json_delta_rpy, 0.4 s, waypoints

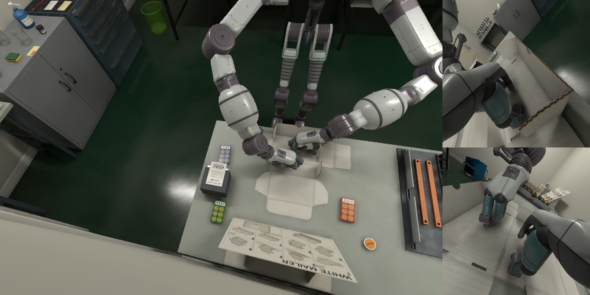R 796 -24 14, -1 17 -99, 1 99 17, 27, tips 24 25 134, 25 91 135, 9 54 93. L 706 40 1, 24 -1 -97, 1 100 -1, 22, tips 24 -28 132, 25 -87 132, 8 -54 91. Base. Camera 1284 -102 1094, -43 -21 -88, -24 96 -12

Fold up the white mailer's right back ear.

{"right": {"position": {"x": 2.4, "y": -28.3, "z": 26.1}, "rotation": {"roll": 0.3, "pitch": 0.1, "yaw": 0.1}, "thumb": {"thumb_x": 0.2, "thumb_y": 0.0, "thumb_z": -0.5}, "index": {"index_x": 0.0, "index_y": 0.0, "index_z": -0.1}, "middle": {"middle_x": 0.0, "middle_y": 0.0, "middle_z": 0.1}}, "left": {"position": {"x": -0.9, "y": 2.2, "z": -16.5}, "rotation": {"roll": 0.4, "pitch": 0.0, "yaw": -0.3}, "grip": 0.21, "thumb": {"thumb_x": 0.7, "thumb_y": 1.1, "thumb_z": 2.0}, "index": {"index_x": -0.2, "index_y": -2.3, "index_z": 3.1}, "middle": {"middle_x": 0.0, "middle_y": 0.0, "middle_z": 0.1}}}
